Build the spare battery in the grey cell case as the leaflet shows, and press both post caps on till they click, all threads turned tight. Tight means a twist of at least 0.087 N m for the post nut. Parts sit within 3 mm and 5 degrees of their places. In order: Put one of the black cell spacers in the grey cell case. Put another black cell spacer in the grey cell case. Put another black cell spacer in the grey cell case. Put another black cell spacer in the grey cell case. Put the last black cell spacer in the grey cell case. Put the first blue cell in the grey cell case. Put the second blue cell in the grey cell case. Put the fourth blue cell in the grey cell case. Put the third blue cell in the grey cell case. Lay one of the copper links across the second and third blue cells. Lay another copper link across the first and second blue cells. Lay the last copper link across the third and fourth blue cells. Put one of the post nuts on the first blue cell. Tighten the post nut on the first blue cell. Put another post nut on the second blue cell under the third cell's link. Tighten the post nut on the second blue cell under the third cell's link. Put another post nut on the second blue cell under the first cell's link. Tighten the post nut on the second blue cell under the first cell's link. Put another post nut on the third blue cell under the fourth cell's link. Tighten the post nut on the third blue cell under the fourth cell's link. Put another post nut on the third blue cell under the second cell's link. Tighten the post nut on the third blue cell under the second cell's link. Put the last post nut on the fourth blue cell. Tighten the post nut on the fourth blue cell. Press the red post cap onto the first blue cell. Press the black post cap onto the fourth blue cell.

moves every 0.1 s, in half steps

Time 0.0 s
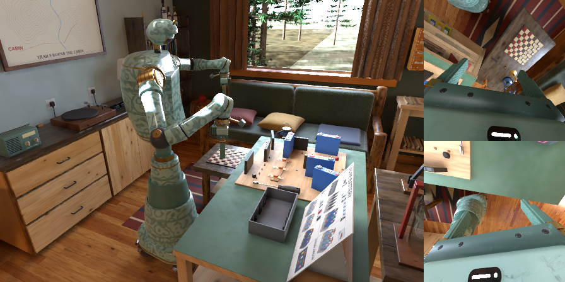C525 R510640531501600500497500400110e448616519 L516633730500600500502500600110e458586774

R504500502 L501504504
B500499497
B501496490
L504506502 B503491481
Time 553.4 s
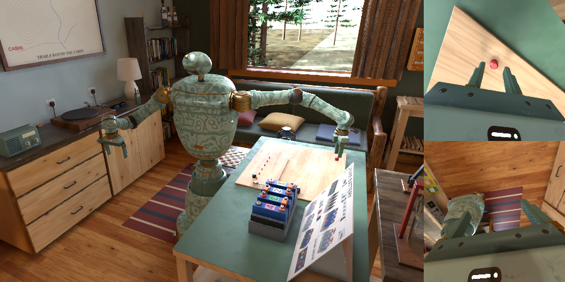C525 R355690620503600508406500535110e363662683 L676690613500600500497500400040e615612646

hold
hold
hold
hold
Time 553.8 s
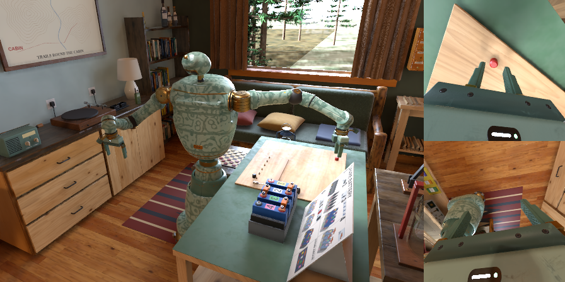C525 R355690620503600508406500535110e363662683 L676690613500600500497500400040e615612646

hold
L502498502
L508498503
hold
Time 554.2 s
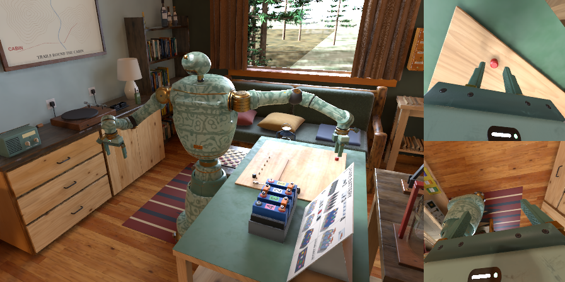C525 R355691620503600508406500535110e363662683 L677689613500600500497500400040e615612645

hold
L500500500
hold
L500502500
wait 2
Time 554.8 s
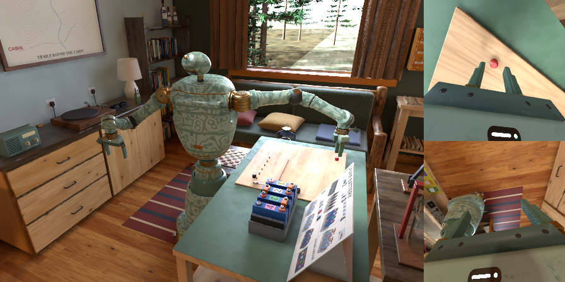C525 R355691620503600508406500535110e363662683 L677689613500600500497500400040e615612645

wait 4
L498502500
hold
hold
hold
L500522502
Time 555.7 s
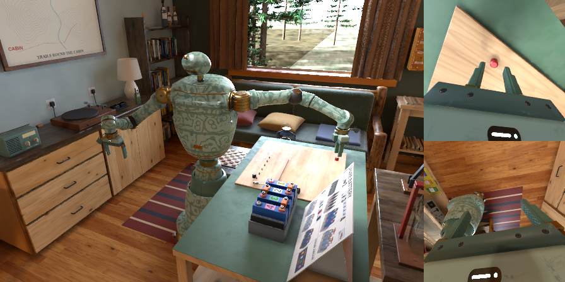C525 R355691620503600508406500535110e363662683 L676689613500600500497500400040e615612645

L498542502
L498542500
L500530498
L500516500
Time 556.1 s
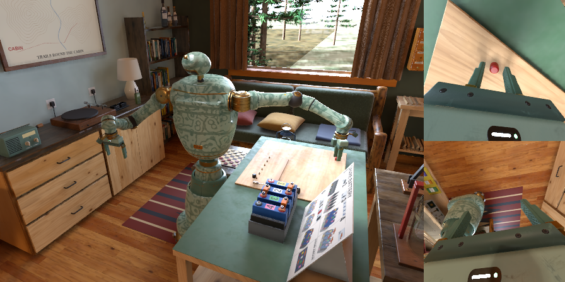C525 R355691620503600508406500535110e363662683 L676696613500600500497500400040e616616644

hold
hold
hold
L500502500500500500460
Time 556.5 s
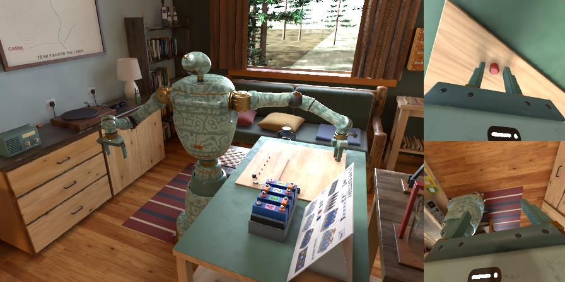C525 R355691620503600508406500535110e363662683 L676697613500600500497500400039e616616644

hold
hold
hold
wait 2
L500478500
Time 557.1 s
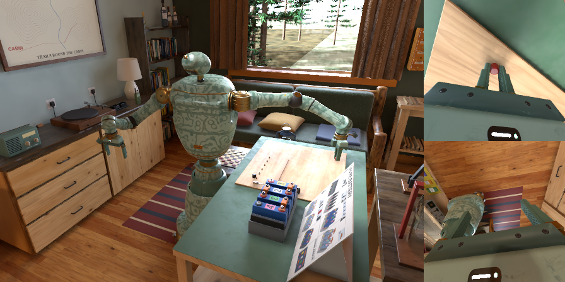C525 R355691620503600508406500535110e363662683 L676696613500600500497500400018e616616644

L496454498500502500500
L483448488500508500500
L469458474500516500500
L447470455500526500500
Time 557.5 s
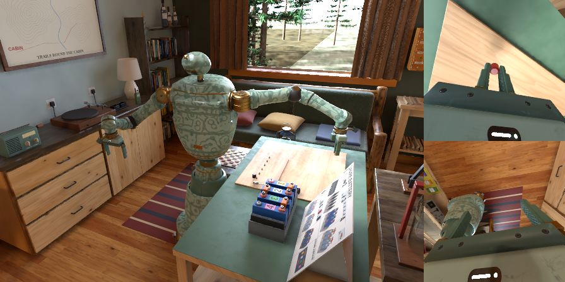C525 R355691620503600508406500535110e363662683 L672686609501600500488500401018e615609648

L427478438500536500500
L413478426500544500500
L406476419500548502500
L404478419500548502500
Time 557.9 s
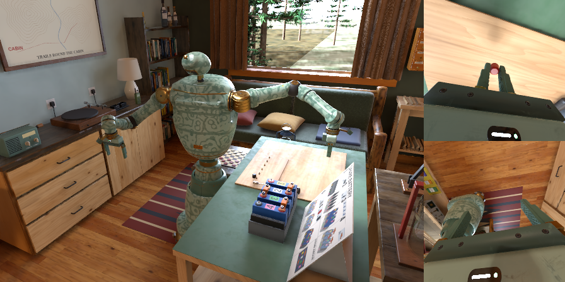C525 R355691620503600508406500535110e363662683 L653681594501600500458501409018e613601649

L404478419500548502500
L404478417500548502500
L406478419500548502500
L404480417500548502500
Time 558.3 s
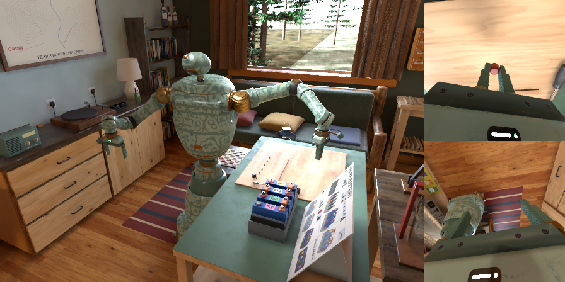C525 R355691620503600508406500535110e363662683 L633676577501600500430500429018e614598644

L406478419500548500500
L406478419500548500500
L406478419500546502500
L408480420500546502500e503524432
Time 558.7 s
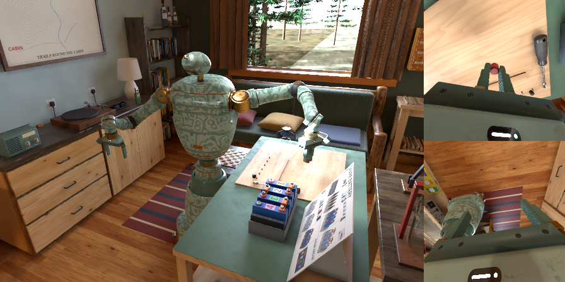C525 R355691620503600508406500535110e363662683 L614671559500600500410500456018e615599632

L406478419500548500500e500530423
L406478419498548500500e495534417
L407478422500546500500
L408478420500548500500
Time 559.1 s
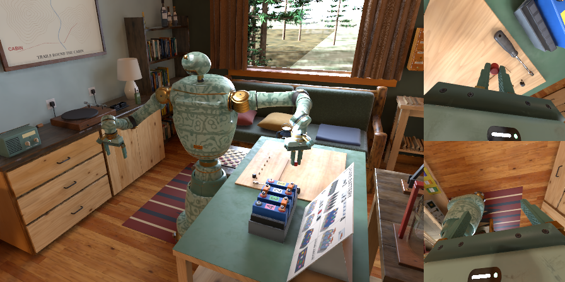C525 R355691620503600508406500535110e363662683 L593666542500600500400500490018e614606615

L408480420500548500500
L408480420498546502500
L408480420498546502500
L413484426498544500500
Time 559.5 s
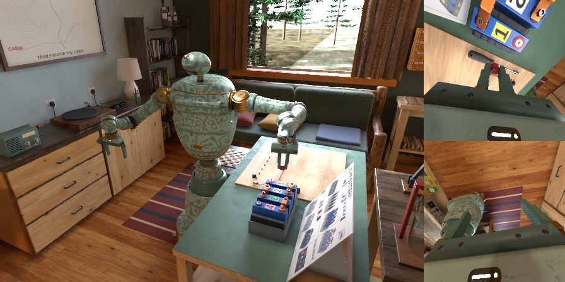C525 R355691620503600508406500535110e363662683 L574661525499600500403499525018e606616593

L424494434498538500500e442522418
L446508453498528500500e457514446
L465518471498516500500
L485518488498508500500
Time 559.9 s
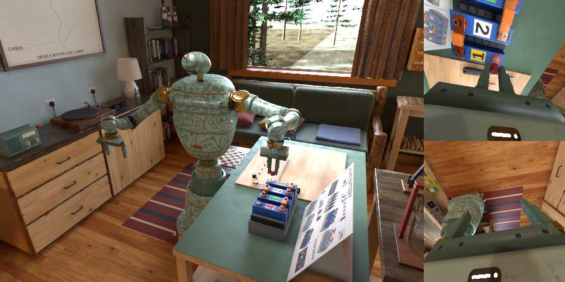C525 R355691620503600508406500535110e363662683 L563662516500600500409500541018e596621581

L497508496
L500502500500500500500
hold
hold
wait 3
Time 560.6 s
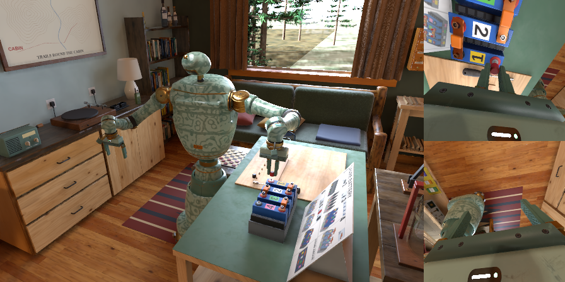C525 R355691620503600508406500535110e363662683 L563663516500600500409500542018e596622580

L498502502498500500500
L496504501
L498508500
L500510500
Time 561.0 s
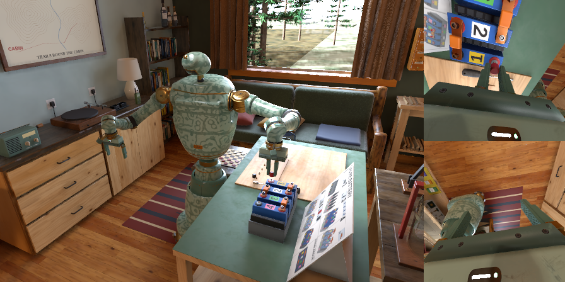C525 R355691620503600508406500535110e363662683 L562663516500600499409500542018e596622580

L500512500
L500512502
L500510502
L502510500
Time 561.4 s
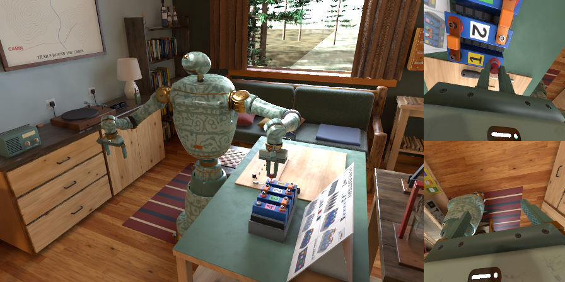C525 R355691620503600508406500535110e363662683 L562665516500600499409500542018e596622580

L502510500
L500510500
L500510502500500498500
L500510502
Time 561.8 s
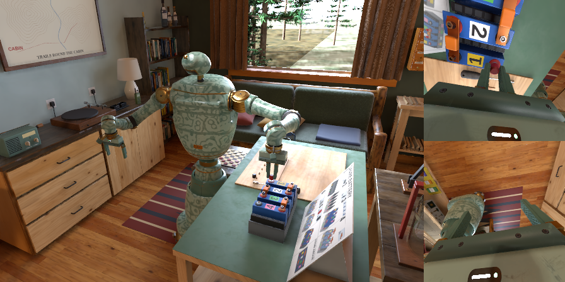C525 R355691620503600508406500535110e363662683 L562667516501600499409501542018e596623580

L500510500
L500508500
L500508500
L502508502
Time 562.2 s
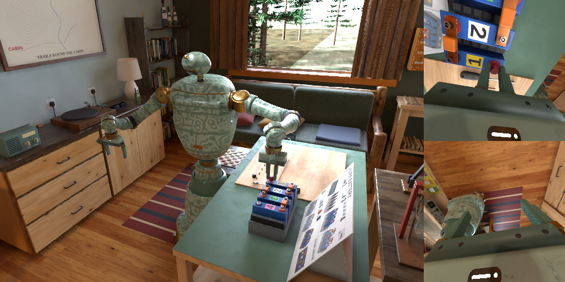C525 R355691620503600508406500535110e363662683 L562668516501600499409501542018e596623580

L502508502
L502512500
L500514500
L500516500
L500518500
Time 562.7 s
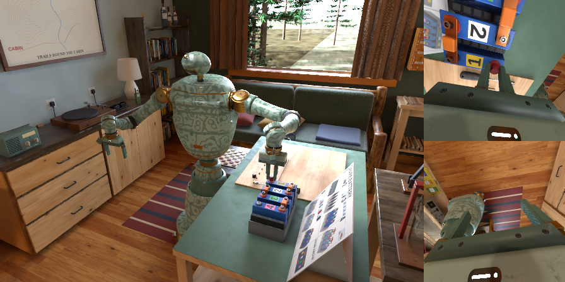C525 R355691620503600508406500535110e363662683 L562669516501600499409501542018e596624580

L502522500
L502504500
hold
hold
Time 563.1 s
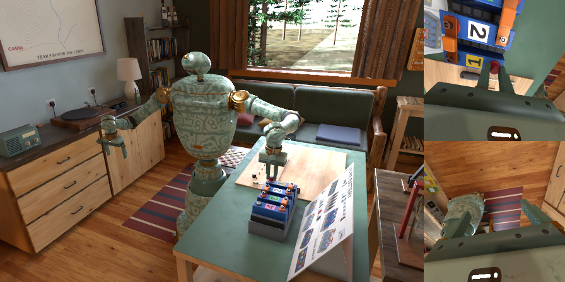C525 R355691620503600508406500535110e363662683 L562669516500600500409500542018e596624580

hold
hold
hold
L500504500500500500511
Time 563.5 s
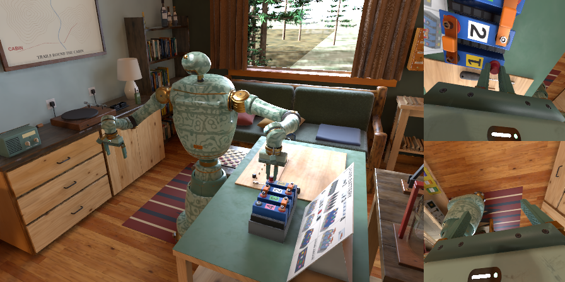C525 R355691620503600508406500535110e363662683 L562669516500600500409501542021e596624580

hold
hold
hold
L502494502
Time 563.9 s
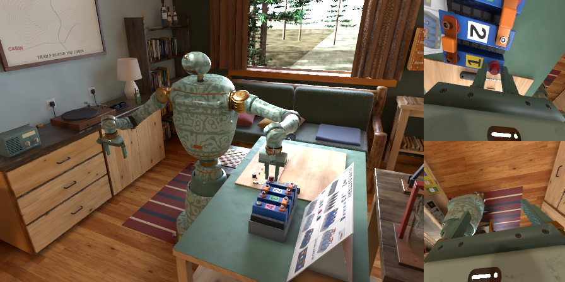C525 R355691620503600508406500535110e363662683 L562669516500600500409501542029e596624580

L501470504
L498452512500498500510
L494456528500496500500
L490472549500492500500
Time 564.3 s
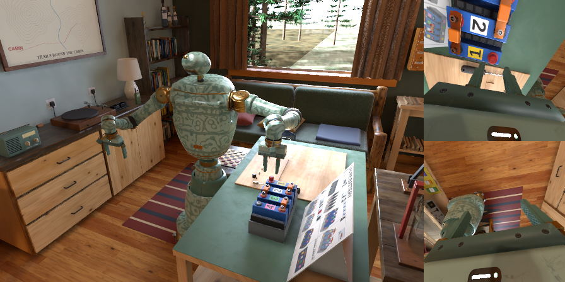C525 R355691620503600508406500535110e363662683 L562660520501600499408501540039e597621581

L486494575500486500500
L482518594500480500500
L480546606502478500500
L480566608502476500500
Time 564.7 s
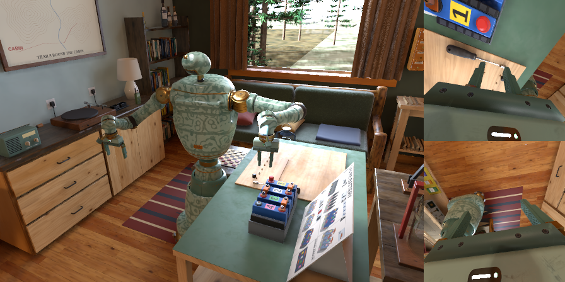C525 R355691620503600508406500535110e363662683 L558665539501600499404501527039e605617592

L478580608502476500500
L478582608502476502500
L481578604502476502500
L482574594502478502500
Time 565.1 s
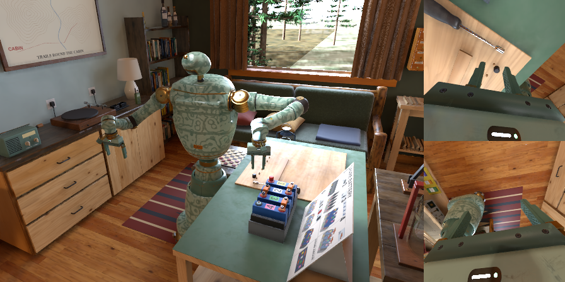C525 R355691620503600508406500535110e363662683 L554681561501600499400501509039e610613603

L487560569502484502500
L492544543502490502500
L496524518
hold
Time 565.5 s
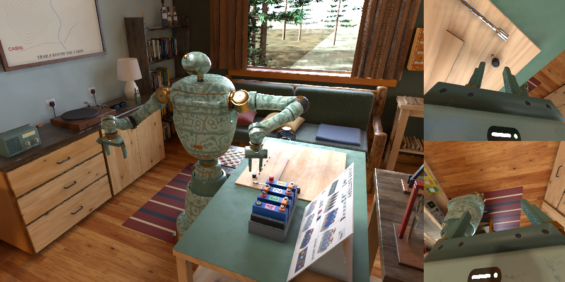C525 R355691620503600508406500535110e363662683 L552689568500600499400500503039e611612605

hold
hold
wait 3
L498516500
L496532499
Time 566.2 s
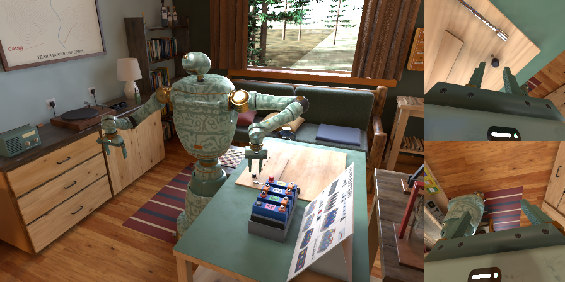C525 R355691620503600508406500535110e363662683 L552690568500600500400500503039e611612604

L496536499
L500530500
L500524502
L500518502
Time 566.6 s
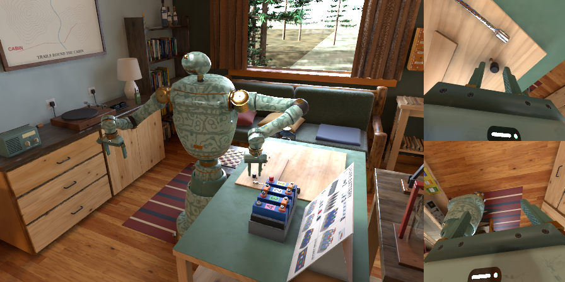C525 R355691620503600508406500535110e363662683 L551696568500600500400500503039e610615602

L500510500
hold
hold
L500502500500500500460
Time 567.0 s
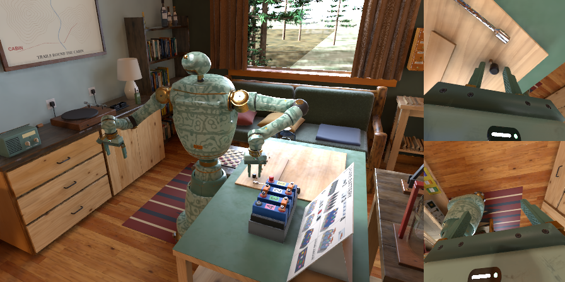C525 R355691620503600508406500535110e363662683 L551697568500600500400500503039e610615602

hold
hold
L500502500
hold
hold
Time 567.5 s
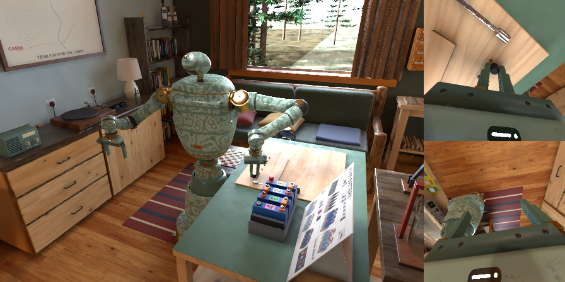C525 R355691620503600508406500535110e363662683 L551697568500600500400500503019e610615602

L500476498
L501448492
L501434474500498500500
L502434450
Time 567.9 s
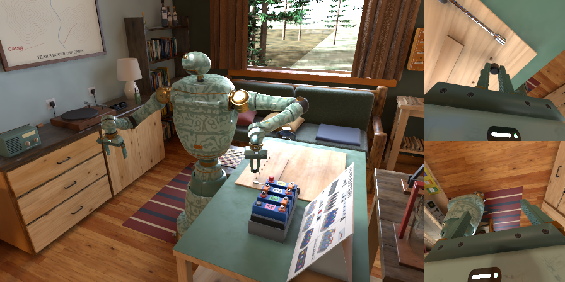C525 R355691620503600508406500535110e363662683 L551686564500600499400500502019e611613603

L502432422502496498500
L503428400500494500500
L502430391500494500500
L502428389500494500500e462522435
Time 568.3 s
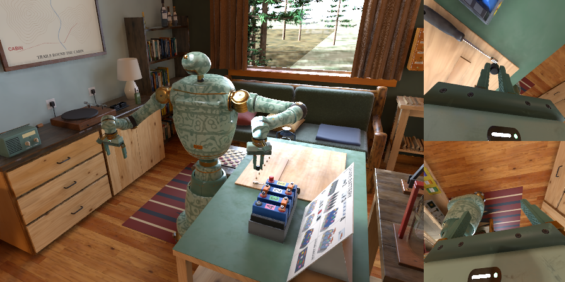C525 R355691620503600508406500535110e363662683 L552671544500600501400500499019e607617595

L502430389
L502438389498496500500
L503460385498494500500
L503480379498494498500
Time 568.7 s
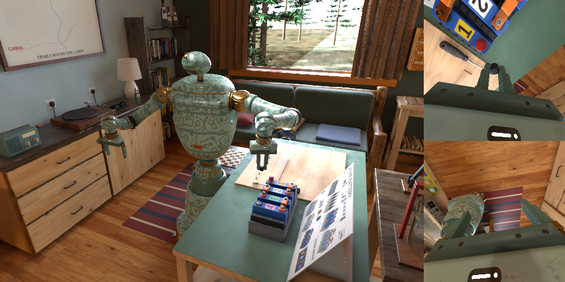C525 R355691620503600508406500535110e363662683 L552659520499600501400499495019e596620580

L504494377496494498500
L503500381496494499500
L502502404
L500504434496498498500
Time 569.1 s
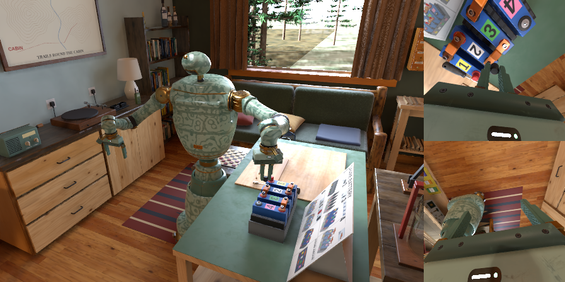C525 R355691620503600508406500535110e363662683 L553659498499600501400499492019e578622566

L500504466
hold
hold
hold
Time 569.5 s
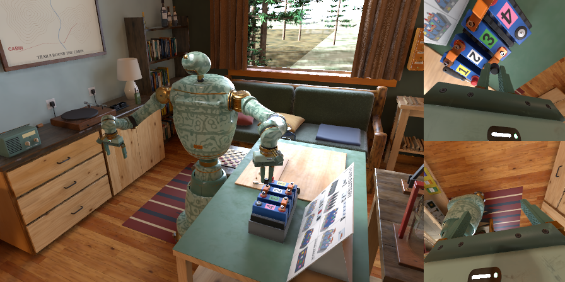C525 R355691620503600508406500535110e363662683 L553659495500600500400500492019e574621563

B501500500
B505500500
B510499500
L500504498 B515498500
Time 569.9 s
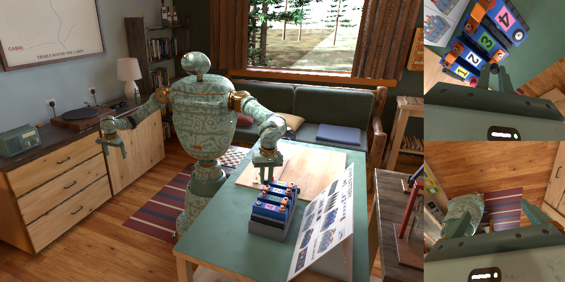C525 R354690618503600508406500535110e362662682 L552659493500600500400500492019e573621562

B520498500
B523498500
B525498500
B524498500
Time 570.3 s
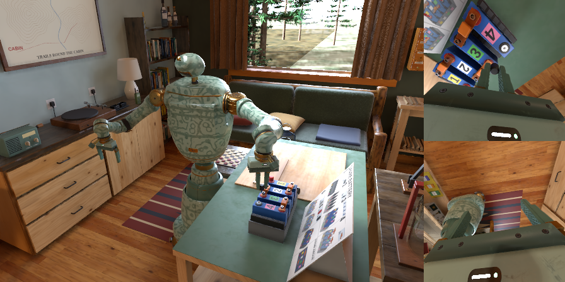C525 R347692608504600508406501535110e358662673 L545659483501600500400501492019e570621553

B523498499
B521499501
B518499502
B514498501
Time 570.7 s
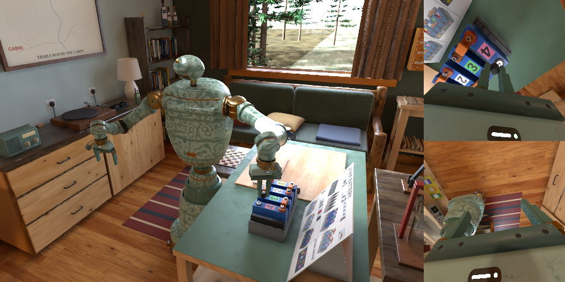C525 R347690599502600508406499534110e355661667 L546660475500600500400500491019e569621547

B509498499
hold
hold
hold
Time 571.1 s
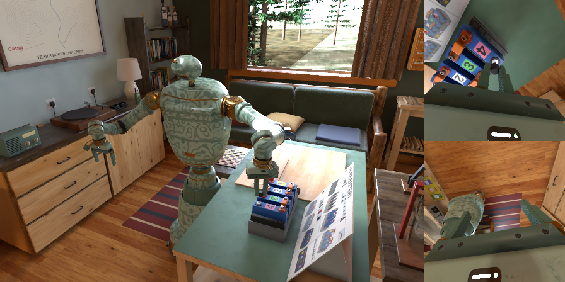C525 R346690599502600508406500535110e353661666 L544659475500600500400500492019e568621545

L495496509
hold
hold
hold
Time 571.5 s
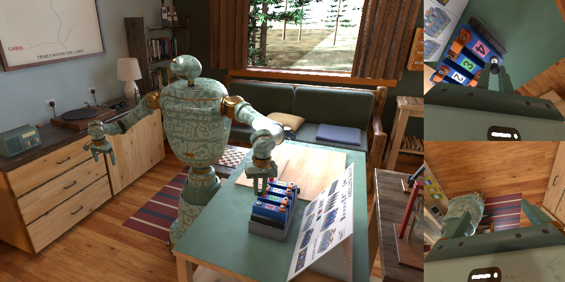C525 R345691599503600508406500535110e353661666 L544659475501600500400501492019e568621545

hold
hold
hold
R501500504 L503516508
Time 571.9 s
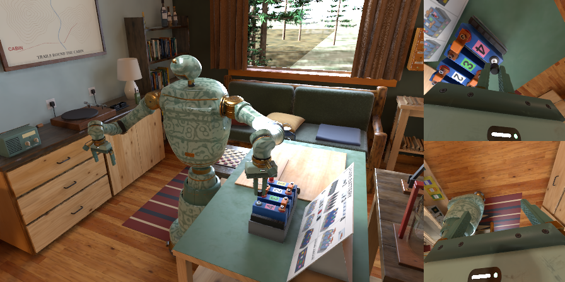C525 R345691599503600508406500535110e353661666 L543659475501600500400501492019e568621545

L503528510
L501522508500498502500
L499508506
hold
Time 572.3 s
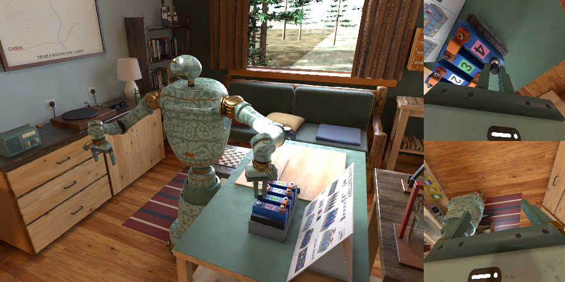C525 R345690599503600508406500535110e353661666 L543663475500600500400500491019e569623546

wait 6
L501498506
hold
hold
hold
hold
L499500506500500498500
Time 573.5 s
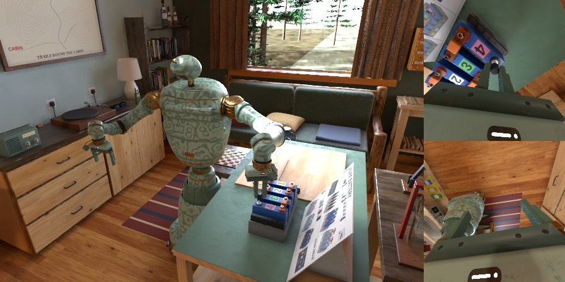C525 R345690599503600508406500535110e353661666 L544663476500600500400500491019e570623546

L499502506
L499506504
L499508504
L499510506
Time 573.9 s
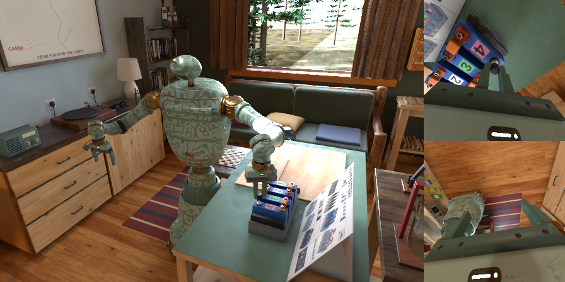C525 R345690599503600508406500535110e353661666 L543664476501600501400501491019e569623546

L499510506
L501510506
L501508504
L501508504
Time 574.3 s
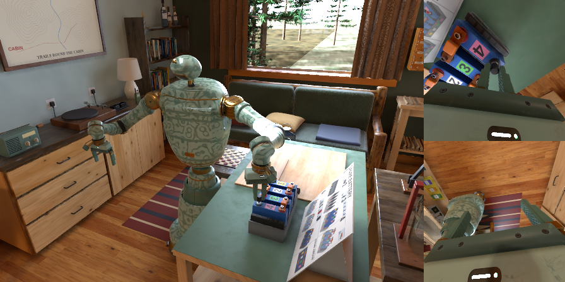C525 R345690599503600508406500535110e353661666 L543666476501600500400501491019e569624546

L499508506
L499508506
L501506504
L501506504
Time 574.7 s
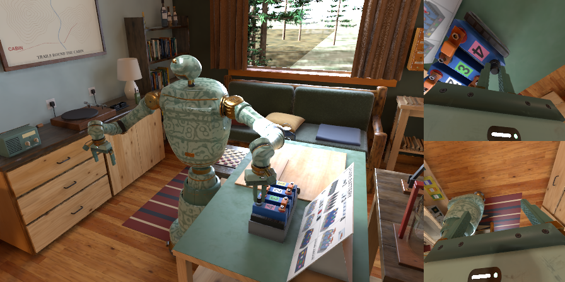C525 R345690599503600508406500535110e353661666 L543668476501600500400501491019e569625546

L499506506
L499506506
L501506506
L501510504
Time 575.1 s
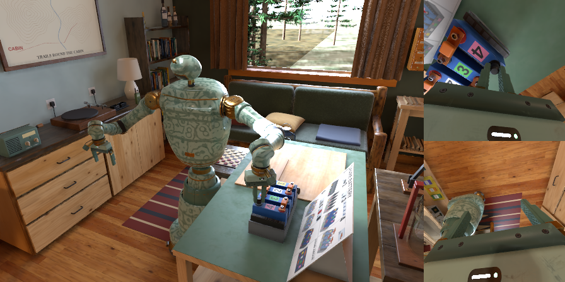C525 R345690599503600508406500535110e353661666 L543668476501600500400501491019e569625547

L501512504
L501516504
L501516506
L501502504
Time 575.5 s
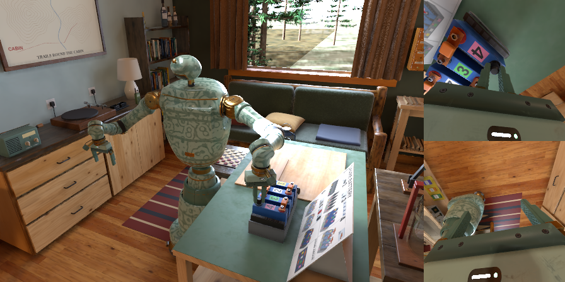C525 R345690599503600508406500535110e353661666 L543669476501600500400501491019e569626547

hold
hold
hold
hold
hold
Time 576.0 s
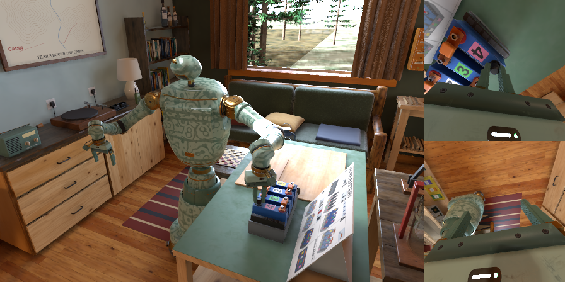C525 R345690599503600508406500535110e353661666 L543669476501600500400501491019e569625547

L501502506500500500511
hold
hold
L499484506
